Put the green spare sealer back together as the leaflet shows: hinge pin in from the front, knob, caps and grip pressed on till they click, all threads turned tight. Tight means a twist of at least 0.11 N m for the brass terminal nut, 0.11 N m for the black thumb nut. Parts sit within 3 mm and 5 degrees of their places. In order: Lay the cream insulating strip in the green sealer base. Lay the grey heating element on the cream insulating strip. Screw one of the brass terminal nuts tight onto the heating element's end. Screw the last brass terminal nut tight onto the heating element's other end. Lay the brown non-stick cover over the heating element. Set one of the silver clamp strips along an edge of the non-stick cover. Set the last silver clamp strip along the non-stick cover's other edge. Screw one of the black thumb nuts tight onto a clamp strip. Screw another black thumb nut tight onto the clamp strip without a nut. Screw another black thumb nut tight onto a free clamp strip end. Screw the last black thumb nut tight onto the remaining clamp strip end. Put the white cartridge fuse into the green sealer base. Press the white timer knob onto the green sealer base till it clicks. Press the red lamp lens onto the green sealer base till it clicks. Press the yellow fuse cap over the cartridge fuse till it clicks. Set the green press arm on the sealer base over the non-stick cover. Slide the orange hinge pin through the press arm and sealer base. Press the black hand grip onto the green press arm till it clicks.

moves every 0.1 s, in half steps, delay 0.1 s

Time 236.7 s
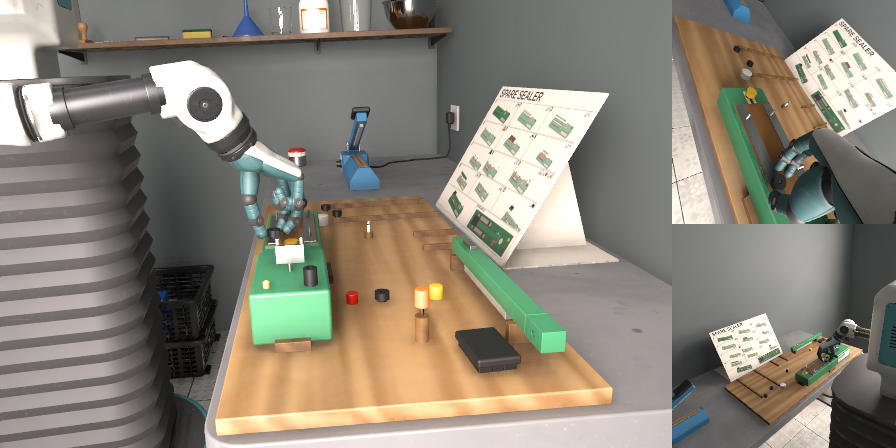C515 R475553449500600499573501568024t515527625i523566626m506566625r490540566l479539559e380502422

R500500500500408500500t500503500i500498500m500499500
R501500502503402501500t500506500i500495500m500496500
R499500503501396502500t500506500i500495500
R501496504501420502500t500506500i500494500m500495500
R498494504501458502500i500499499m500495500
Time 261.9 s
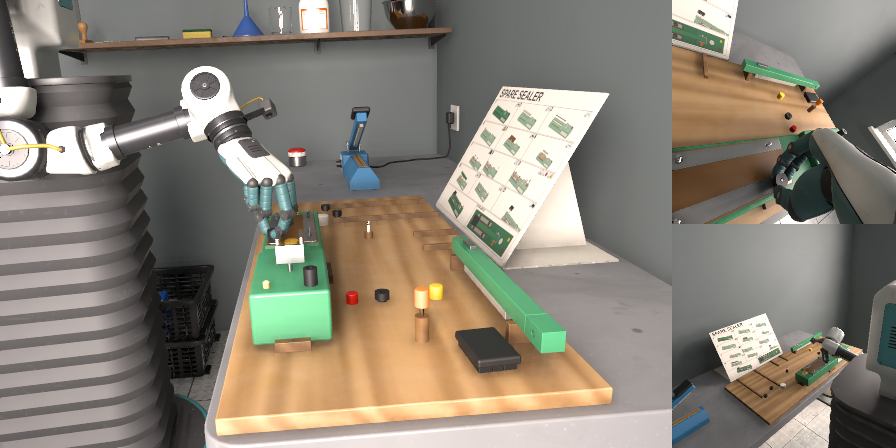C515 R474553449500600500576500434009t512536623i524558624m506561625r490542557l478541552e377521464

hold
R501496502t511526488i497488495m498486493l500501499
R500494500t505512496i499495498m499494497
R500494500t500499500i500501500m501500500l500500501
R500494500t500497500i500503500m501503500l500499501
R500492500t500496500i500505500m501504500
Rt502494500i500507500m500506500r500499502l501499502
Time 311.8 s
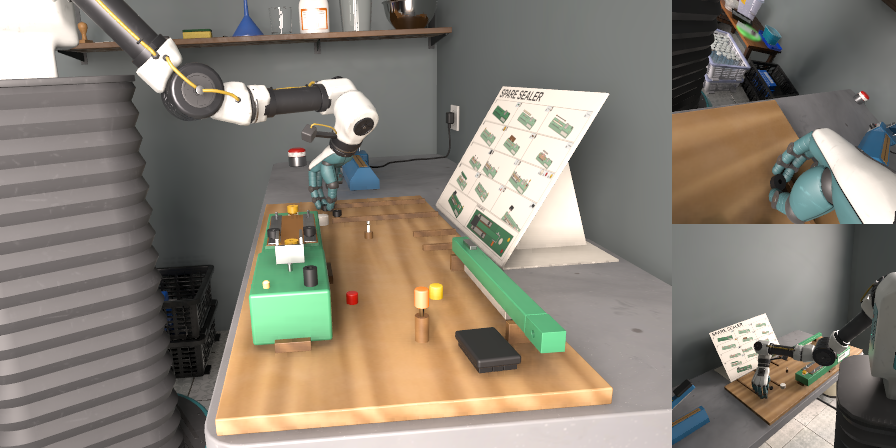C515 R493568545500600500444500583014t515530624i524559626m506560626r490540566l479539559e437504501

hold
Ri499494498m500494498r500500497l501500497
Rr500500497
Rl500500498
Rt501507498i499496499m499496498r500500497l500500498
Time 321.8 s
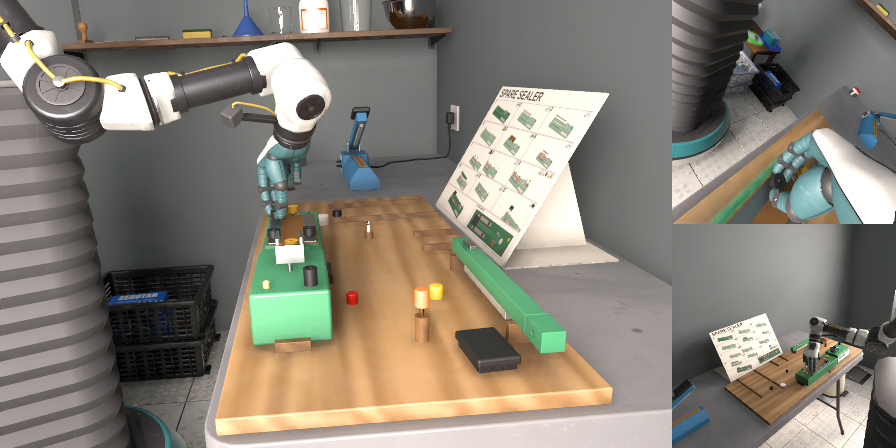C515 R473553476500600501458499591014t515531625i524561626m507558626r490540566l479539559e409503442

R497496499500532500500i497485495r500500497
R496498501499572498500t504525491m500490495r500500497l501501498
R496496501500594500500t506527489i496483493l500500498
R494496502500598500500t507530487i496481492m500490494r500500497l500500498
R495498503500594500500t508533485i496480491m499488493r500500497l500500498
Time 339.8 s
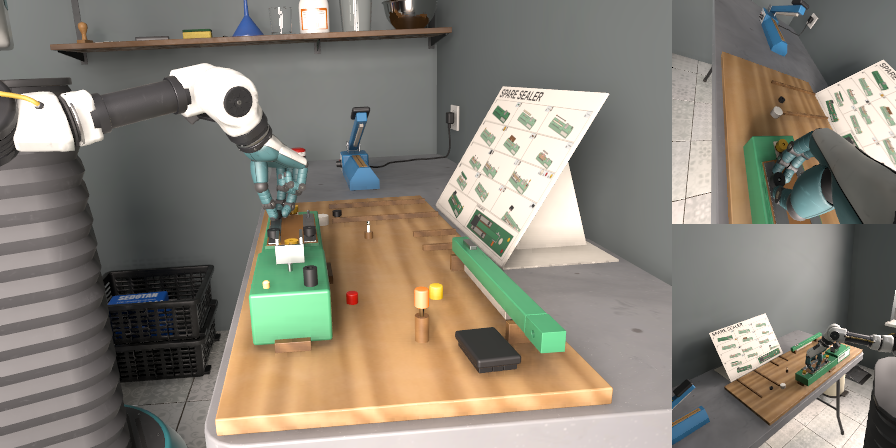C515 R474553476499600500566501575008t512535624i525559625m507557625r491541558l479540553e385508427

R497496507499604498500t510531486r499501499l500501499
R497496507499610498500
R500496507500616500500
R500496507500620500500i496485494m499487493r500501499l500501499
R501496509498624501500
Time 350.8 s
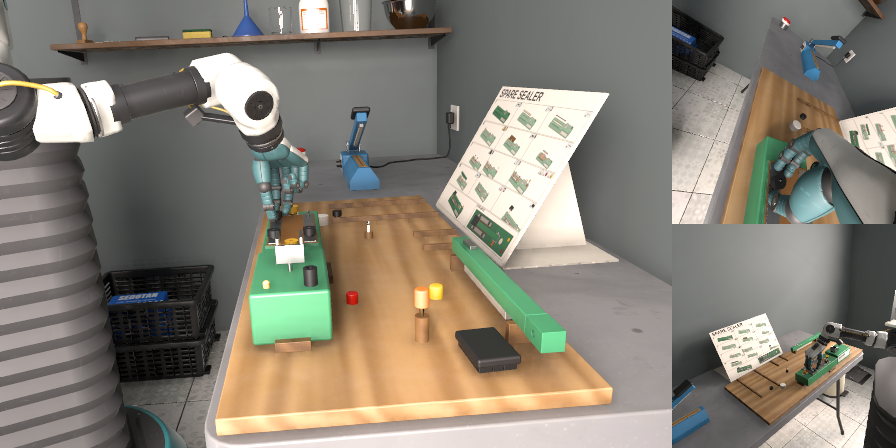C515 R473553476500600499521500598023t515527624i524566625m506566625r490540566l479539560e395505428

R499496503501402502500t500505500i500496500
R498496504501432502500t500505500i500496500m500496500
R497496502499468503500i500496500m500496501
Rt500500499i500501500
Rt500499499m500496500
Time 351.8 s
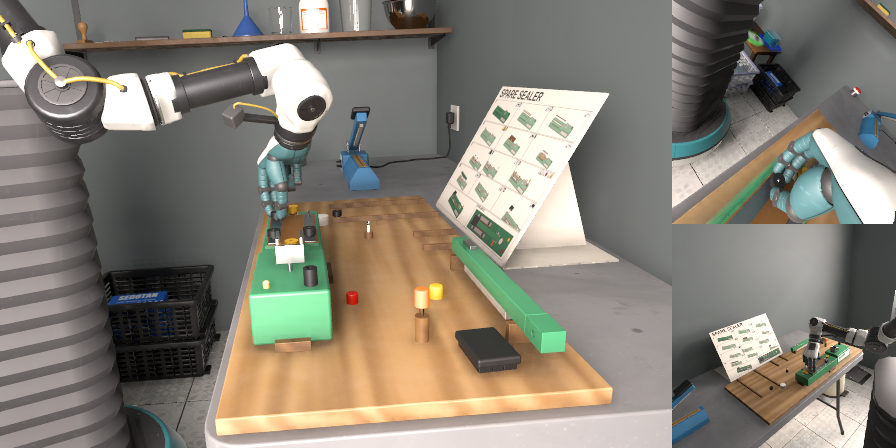C515 R474553476500600500459500591011t515533624i524561625m506557625r490540565l479539559e410503443

R494496499500592500500t502519493i498491497m499491495r500500497l501500497
R496496501502598499500t503521492i498489497m499489495r500500497
R494496502502594499500t504524491i498488496m499487494l500500498
R495496503500592500500t505526489i498486495m499486493r500500497l500500498
R495496503500590500500t506529487i497485494m499485492l500500498
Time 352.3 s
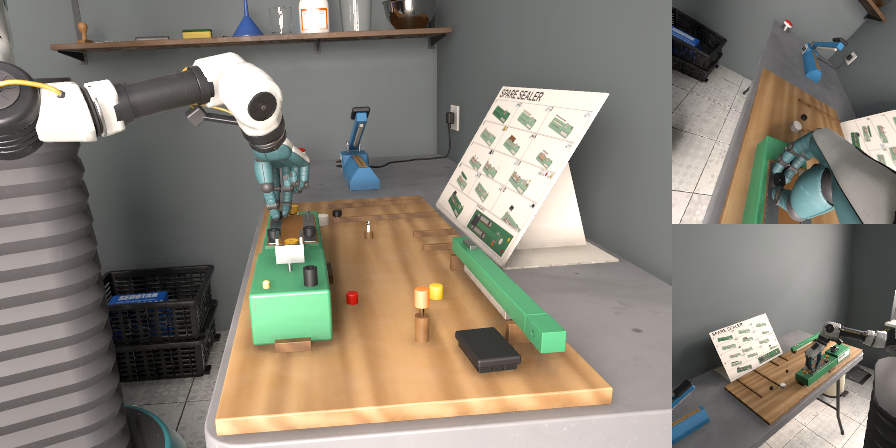C515 R474553476500600500534500594009t513534624i524560625m506557625r490540561l479539555e394505427

R496496505500590500500t508529487r500500497l500501498
R496496505501594497500t509530487i496484494m500486493r500501497l500501498
R497496507499600498500m499486493
R497496507500606500500
R496496508500610500500t510530486r499501499l500501499
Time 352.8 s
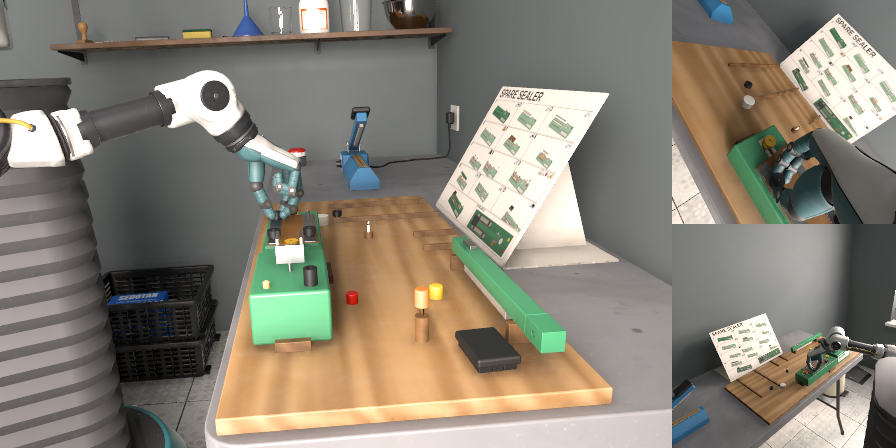C515 R473554475500600500588500547007t511535624i525559625m508556625r491541557l479540552e379513434

R499496506499614498500
R502496506497622499500
R501498502500490500500t513530486i496483493m501488494r500502499
hold
hold
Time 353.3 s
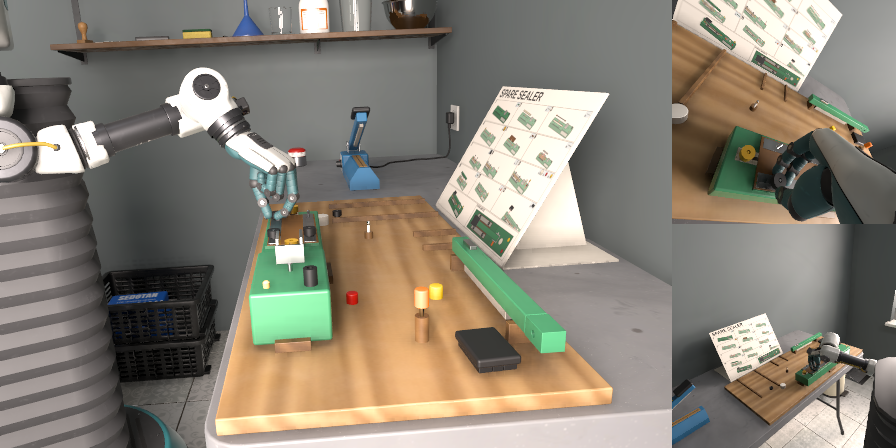C515 R473554475499600501599501484006t511535624i524559625m506554624r490542556l478541551e374521457

hold
hold
R500496507t507527488i497483493m499492495
Rt503512496i499493497m499496498
R500494507t500499500i500501500m500501500
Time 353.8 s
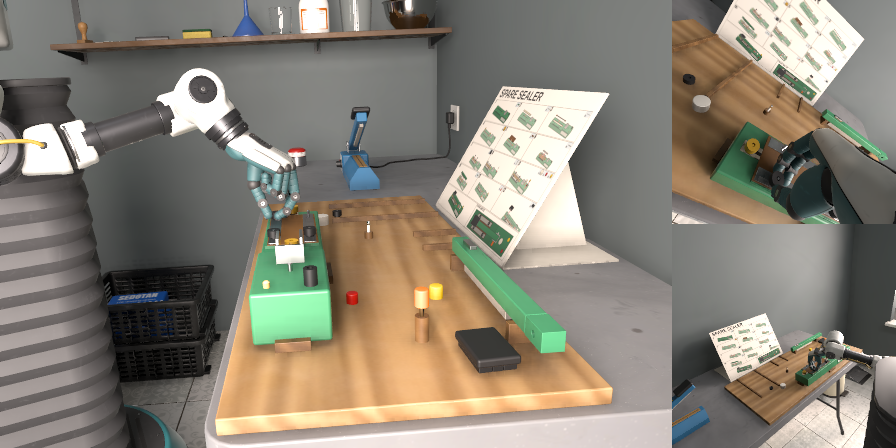C515 R473554475500600501600500496007t515535624i524561626m507553624r490543556l478541551e374519450

Rt500497500i500503500m500503500
R502494506t501495500i499504500m501505500
R502492506t501492500i500508500m501513500r500499504l500500502
Ri500507500m500515500l500499503
Rt500496500i500502500m500514500r500498507l501498506
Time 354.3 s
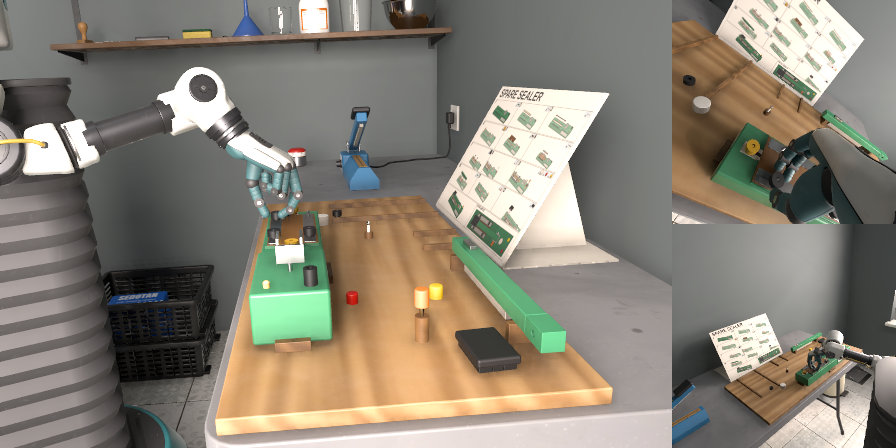C515 R473553476500600501600500496021t515528624i524567626m507562625r490542558l478541552e374519450

Rm499504501
Rm500498501r500500503l500500503
Ri500499500r500500502l500500502
R498498501i500499500r500500502l500500502
hold
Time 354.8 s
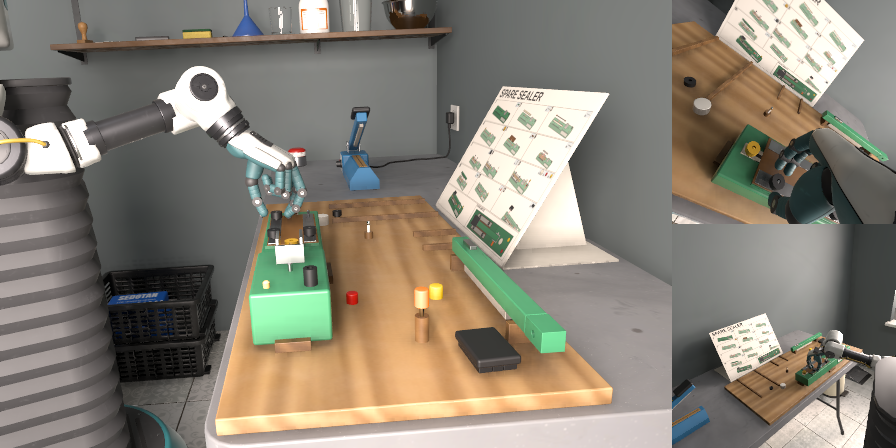C515 R473553476500600501600500496027t515526624i524568626m507568626r490541563l478540557e374519450

hold
R498498501r500499501
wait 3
R499500506497500499500t500501500i500498500m500498500
R501500509t501507499i499495499m499496499r500500499l500500499
R501500509497502499500t500504501i500494500m500495500r500500501l500500501
Ri500495500m500495500
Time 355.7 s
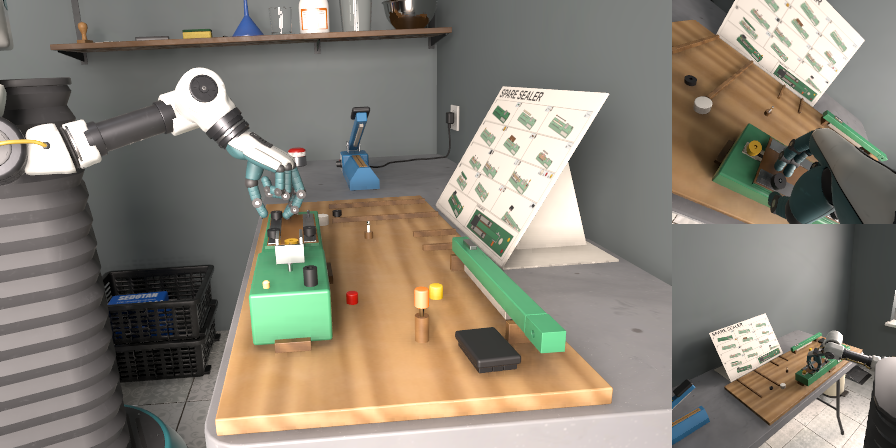C515 R473553476500600500600500496023t515527624i524565625m507566625r490540566l479539559e374520451

R498498501500502500500t500497500i500496500m500496500r500500501
Rt500497500i500495500m500495500
Ri500495500m500495500
Rt500501500i500499500m500499500
Rt501514497i499495498m499495497r500500498l501500498
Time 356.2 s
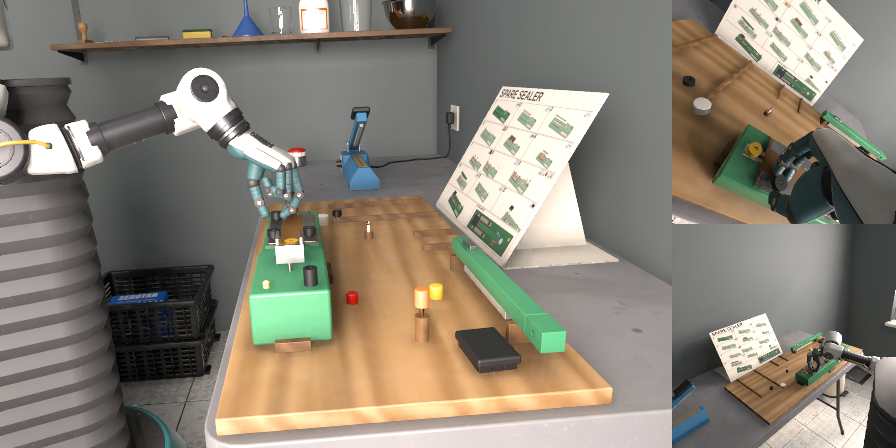C515 R473553477500600500600500495017t515527624i524558626m507560626r490540567l478539560e374520452

R497498502500506500500t503526491i498490495m499490494r500500497l501500497
R497498502500526500500t503531487i497486493m499486492
R498496501500546500500t503528488i497486494m499486493r500500497l501500497
R500496500498556501500t503528488i497485494m499484492r500500497
R500496500497558499500t504527489m499483492l500500498
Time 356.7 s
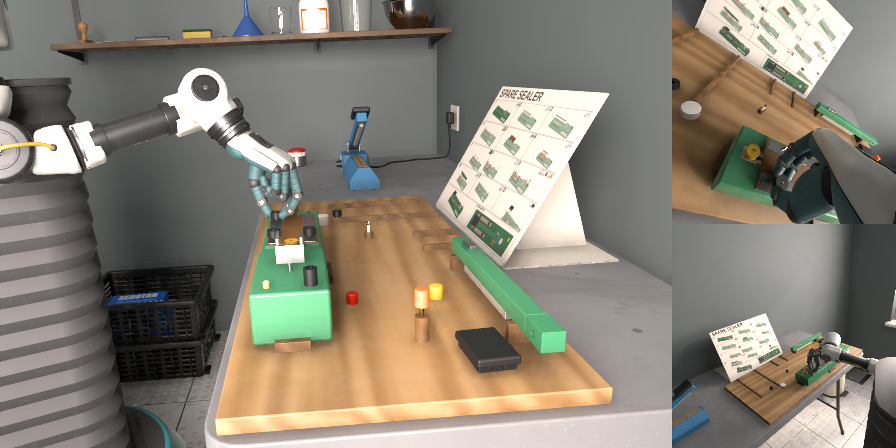C515 R473554477500600500598500479010t514533623i523557624m506560625r490540563l479540557e374521457

R498496501497558499500i498487495r500500497l500500498
R497496499500556500500t507528488l500500498
R498496501500556500500
R498496501500558500500t510527488r500501497l500501498
R498496501500558500500
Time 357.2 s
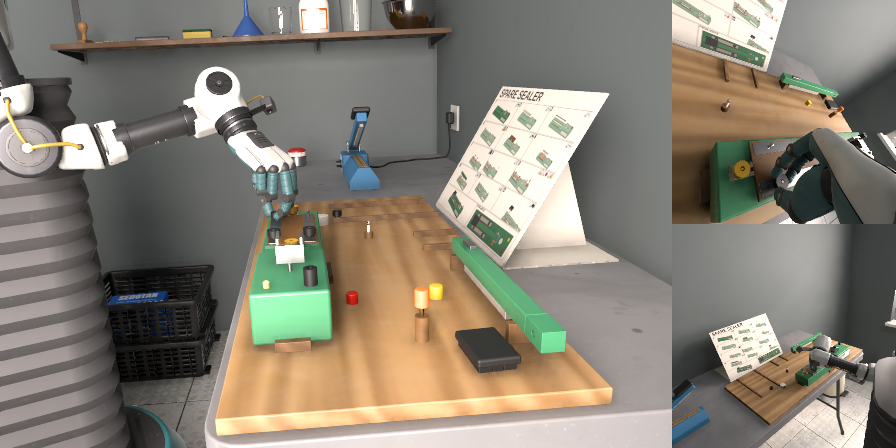C515 R473554477500600500579500438007t510534623i524554624m504558625r490540560l479540554e379520470

R498496501500556500500
R498496501500488500500t512527489i496489495m502483491r499501499l500501499
hold
hold
Rt511528488i496486494m497484492r500501499l500501499
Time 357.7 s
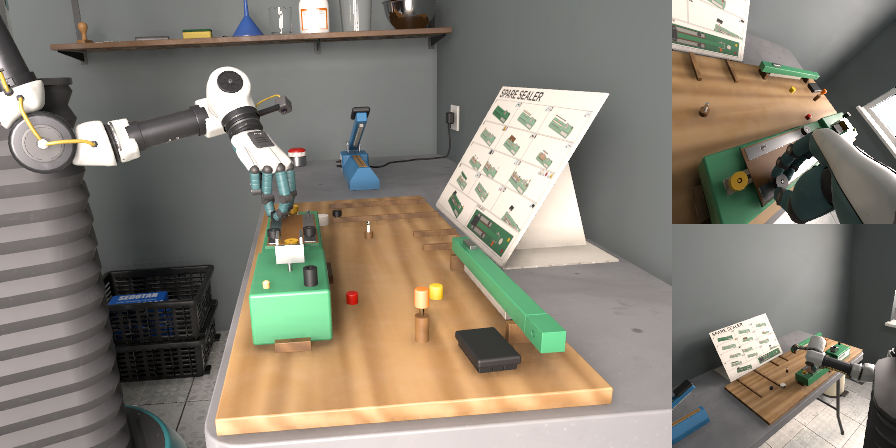C515 R473553476500600500564500423008t511534623i524555625m508559625r490541557l478541552e381520473

hold
Rt508521493i498490496m497488495
Rt502506499i500497499m501496499l500499500
R499494503t500498500i501501500m502501500r500499501l500499501
R499494503t500496500i500504500m502503500
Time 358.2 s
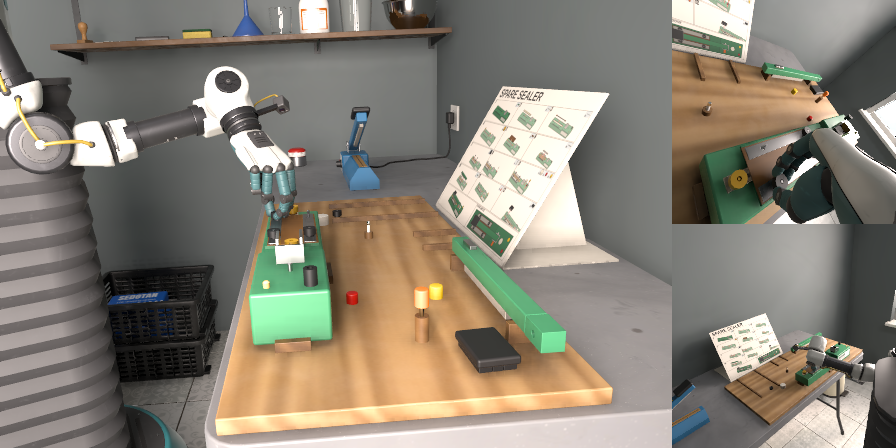C515 R473553477500600500565500424009t512533624i524556625m507560626r490542556l478542551e381520473

Rt501494500i500507500m502505499
R499494503t503493500i499510500m500507499r500498503l500500503
R499494503t503496501i499509500m499506499r500499506l500500503
Ri499505500m497503500r500500504l501498505
Ri500501500m498500500r500500503l500499503
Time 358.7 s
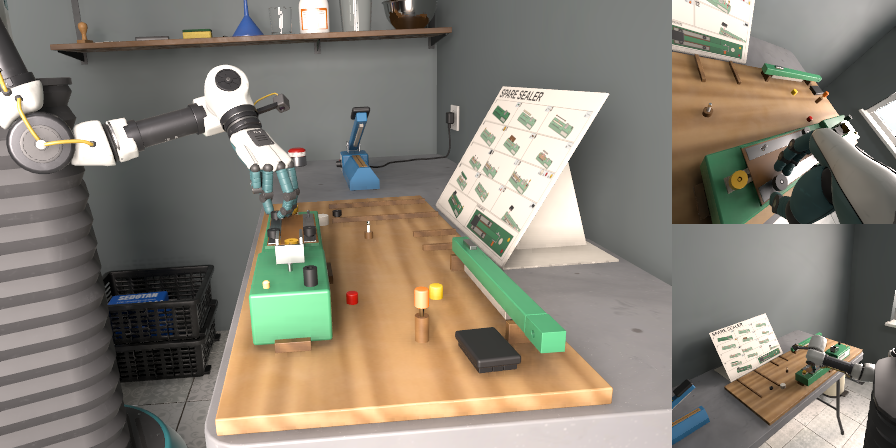C515 R473553477500600500565500424026t514526624i524566625m509568625r490539560l478541554e381519473

Rt501501500r500500502l500500502
Rr500500502l500500502
Rt500502500r500501503l501499503
R497498499500474500500t500503499
R497500499500432500500t501509498i499497499m499497499r500501500l501500500
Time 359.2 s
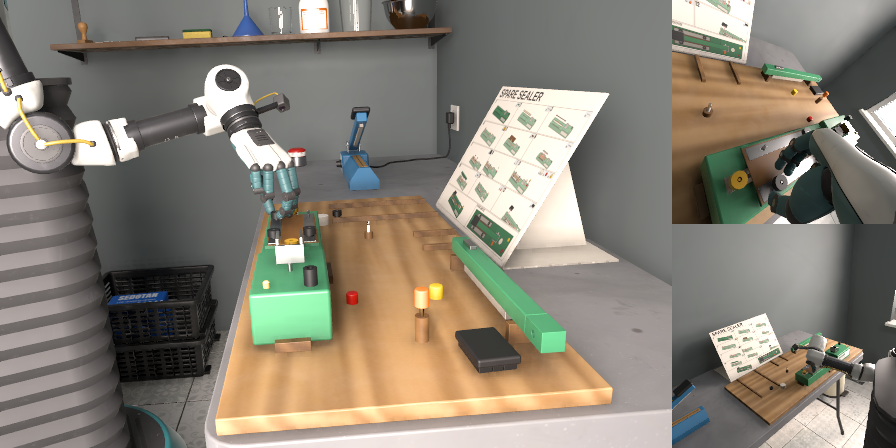C515 R474553477500600500566500424025t515527624i524567625m507568625r490540565l478539559e381519473

R496502498500400500500t500504500i500496500m500496500r500500501l501500500
R496498498500390500500
R497496499501414497500t499495501m500497501
R498496501501456497500i500496500m500496500
Rm500496500
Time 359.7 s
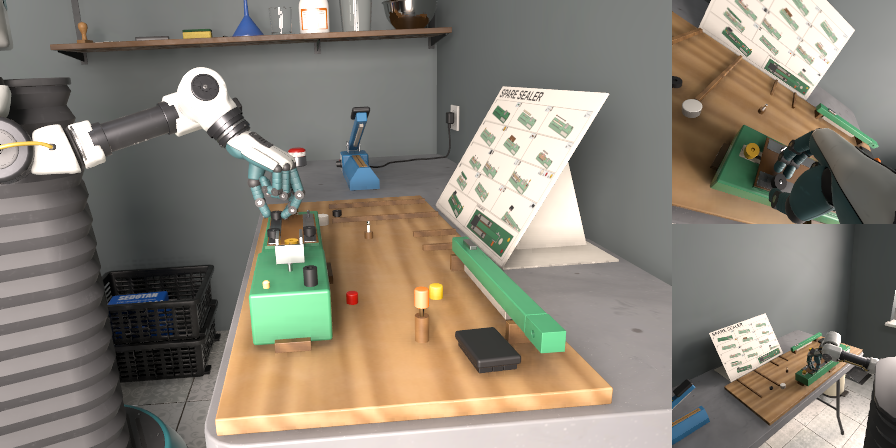C515 R473553476500600500599500489019t515529624i524563625m506563625r490540566l479539559e374520455

Ri500496500m500495500
Ri500496500m500496500
Ri500496500m500501500
Ri500496500
R498498501500508500500t500505499i499499499m500497499
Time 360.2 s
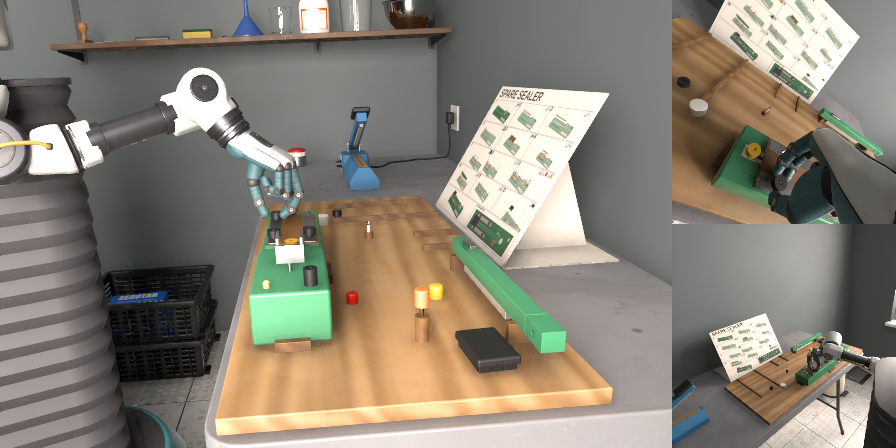C515 R473553476500600500600500491017t515527624i524558625m507560625r490540566l479539559e374520453

R498498501500530500500t501516496i498494497m499491497r500500498l500500498
R498498501500548500500t503526491i497489495m499486494r500500497l500500497
R498496501500556500500t503528489i497486494m499485493
R498496501498556501500t503519494i498490497m499489495r500500497l501500497
R498496501498558501500t504521492i498490496m499486493r500500497
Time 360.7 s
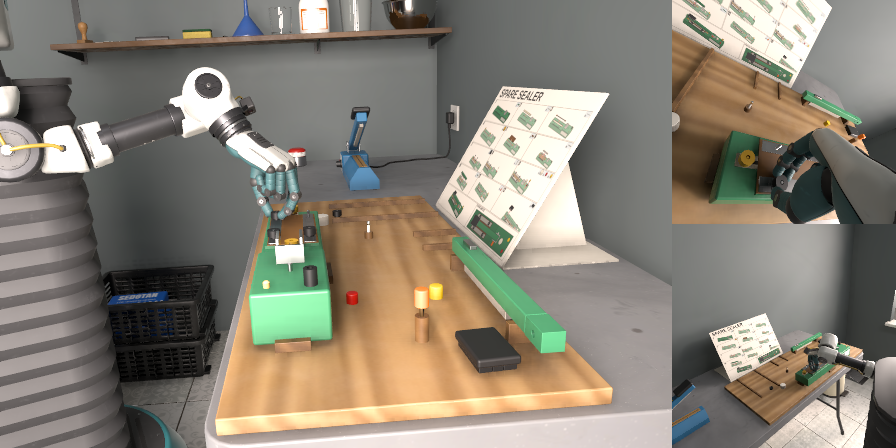C515 R473553477500600501591500460010t513532623i523556624m507559625r490540563l479539557e375521461

R497496499500558500500t506524490i498489495m499484492l501501498
R496496501500558500500t508528488i498488495m499483491r500500497l500500498
R496496501498556501500i498490496m499482491l500500498
R496496501498556501500t510527489m498481490r500501497l500500498
R497496502502480499500t511526489l500501498
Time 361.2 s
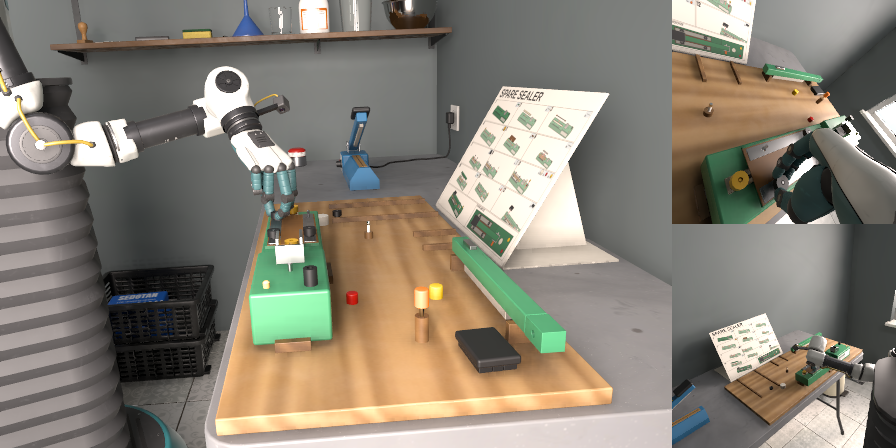C515 R474553477500600500561500421009t509533623i523554624m509561626r491540559l479540553e381520473

Rt513526489m495479489
R494494499t514527489r499501499
hold
Rt511527489r499501499l500501499
Rt506514496i499495498m496489496
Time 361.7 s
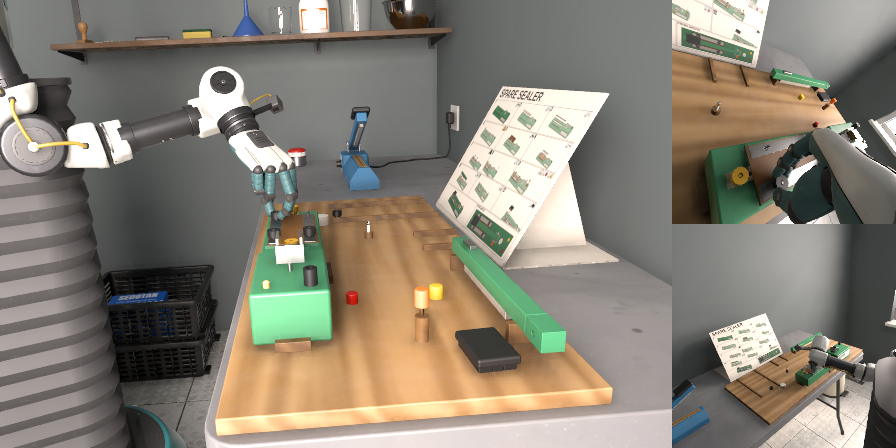C515 R474553477501600501571500430009t511533623i523555624m511560625r490541557l479541552e379520471

Rt499500500i500501500m499500500r501500500l500499500
R497494502t500498500i500502500m501502500l500499501
Rt501496500i500504500m502504499
R498492501t502494500i500509500m500506499r500499502l501500502
Rt503495500i500510500m498505499r500498503l501498503
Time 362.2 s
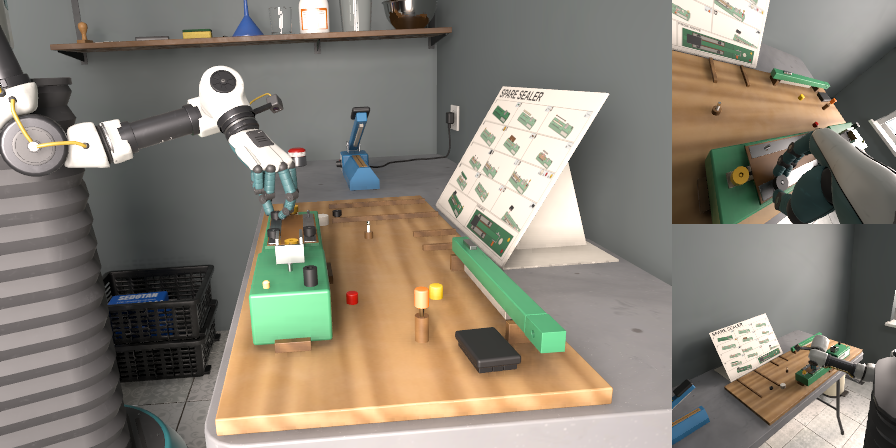C515 R474553477501600501571500430016t511530623i523558624m511564625r491541557l478540552e379520471

Rt503498501i501509501m498503500r499499506l501499505
R498496501i501504501m497500500l500499503
Rr500500503l500500502
Rm498499500r500500502l500500502
Rt501500500r500500502
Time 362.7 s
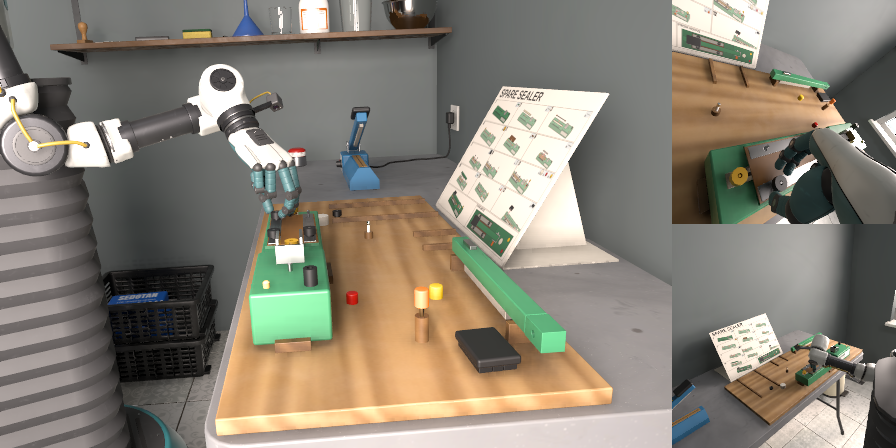C515 R474552477501600501571500430026t514527624i524567625m507567625r490540564l479539557e379520471

R498494501
R498478501500498500500r500500502l500500502
R501462504500492500500
R508460519500478500500
R515468536498462501500t500498500i500501500m500502500
R524486552498448501500
